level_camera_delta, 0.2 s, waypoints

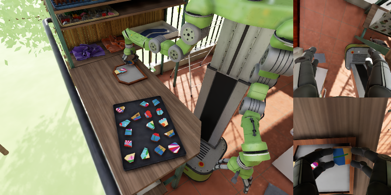R -144 839 1244, 1 100 -1, 88 0 47, 39, tips 18 -27 131, 18 28 131, -18 28 131, -18 -27 130. L 390 832 292, 0 100 0, -73 0 68, 126, tips 18 74 147, 18 -74 147, -18 -74 147, -18 74 147. Base. Camera 872, -1 72 70, 100 1 0

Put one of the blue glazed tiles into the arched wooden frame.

R500502503501499500485t500510495i500487495m500487495r500512496 B500500500
